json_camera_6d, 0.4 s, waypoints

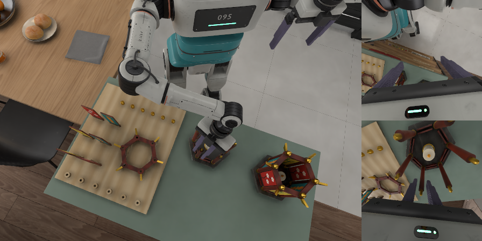R 76 122 819, -29 54 79, 73 66 -19, 32. L 392 -275 742, -5 33 94, 99 -13 10, 128. Base. Camera 1772, 5 -33 -94
{"right": {"position": [0.076, 0.122, 0.819], "rotation": [0.624, -0.524, 0.579, 0.727, 0.661, -0.186], "gripper": 0.032}, "left": {"position": [0.392, -0.275, 0.742], "rotation": [-0.156, -0.935, 0.318, 0.986, -0.132, 0.098], "gripper": 0.128}, "base": [0.000, 0.000, 0.000]}

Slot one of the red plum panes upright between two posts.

{"right": {"position": [0.086, 0.097, 0.777], "rotation": [0.646, -0.510, 0.568, 0.710, 0.674, -0.203], "gripper": 0.032}, "left": {"position": [0.392, -0.275, 0.742], "rotation": [-0.156, -0.935, 0.318, 0.986, -0.132, 0.098], "gripper": 0.128}, "base": [0.000, 0.000, 0.000]}
